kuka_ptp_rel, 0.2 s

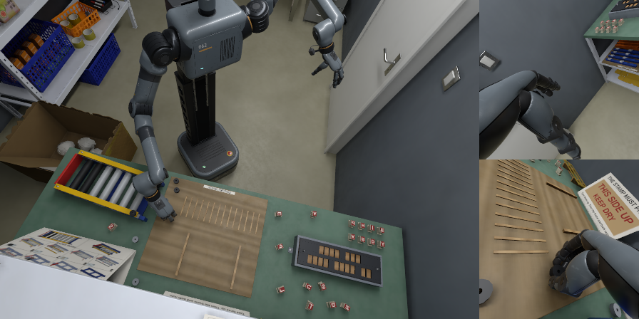R joints -2 30 11 90 41 -58 -17, 515 -476 32, 0 1 -100, 100 9 0, 19, tips 17 30 123, 25 65 125, 6 66 125, -13 40 64. L joints 88 138 -97 128 -100 50 -139, 399 442 324, 0 0 -100, -90 -43 0, 96, tips 17 13 122, 29 -106 123, 6 -107 125, -18 -107 121. Torso joints 799. Base. Camera 855 -434 1178, -32 30 -90, 54 84 9

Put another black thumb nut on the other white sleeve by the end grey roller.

R: PTP_REL {A1 -0.97, A2 1.45, A3 1.30, A4 4.64, A5 0.92, A6 -3.79, A7 1.62}
R: GRIP(4.4)
R: SET_middle({middle_x 0.0, middle_y -1.3, middle_z -0.4})
R: SET_ring({ring_x 0.0, ring_y 0.0, ring_z -1.3})
